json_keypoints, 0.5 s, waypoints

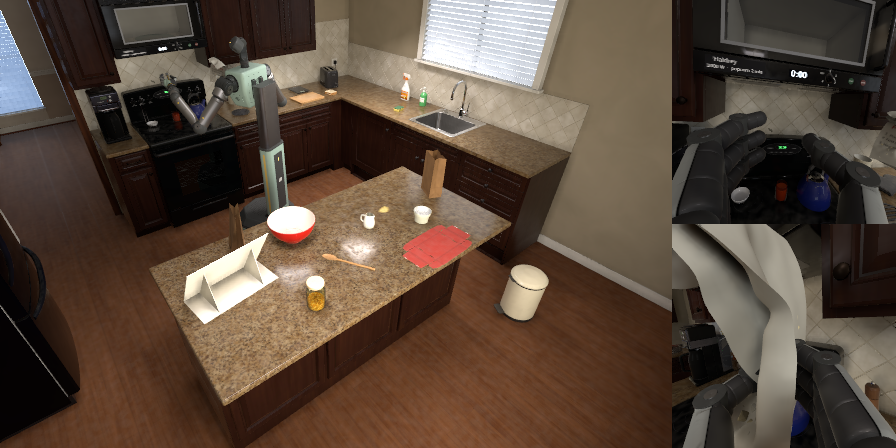R 595 -325 1317, 96 23 16, 23 -97 0, 2, tips 0 -22 144, 23 -4 145, 0 -3 145, -23 -3 145. L 636 252 1442, 81 -55 22, -56 -82 2, 40, tips 0 29 145, 23 -28 146, 0 -28 147, -23 -28 146. Base. Camera -1997 2423 2303, 38 -72 -59, -89 -46 0
{"right": {"points": [479.6, -351.9, 1296.9, 592.3, -314.2, 1316.6, 597.3, -335.2, 1316.6], "thumb": [0.0, -21.9, 143.5], "index": [23.0, -3.9, 145.0], "middle": [0.0, -2.7, 145.5], "ring": [-23.0, -3.0, 144.9]}, "left": {"points": [538.7, 317.9, 1415.8, 618.7, 227.5, 1442.7, 652.4, 276.7, 1441.6], "thumb": [0.0, 29.3, 144.8], "index": [23.0, -27.5, 146.3], "middle": [0.0, -28.0, 146.6], "ring": [-23.0, -27.7, 146.3]}, "base": [0.0, 0.0, 0.000]}

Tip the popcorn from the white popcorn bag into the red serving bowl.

{"right": {"points": [480.7, -352.7, 1296.2, 593.7, -315.9, 1316.1, 598.2, -335.4, 1316.1], "thumb": [0.0, -11.5, 140.0], "index": [23.0, -8.3, 142.7], "middle": [0.0, -8.6, 142.9], "ring": [-23.0, -7.5, 142.7]}, "left": {"points": [537.4, 320.2, 1414.3, 617.2, 229.5, 1440.8, 651.2, 278.9, 1439.6], "thumb": [0.0, 30.0, 144.8], "index": [23.0, -27.7, 146.2], "middle": [0.0, -28.1, 146.6], "ring": [-23.0, -27.8, 146.2]}, "base": [-0.1, 0.0, 0.000]}
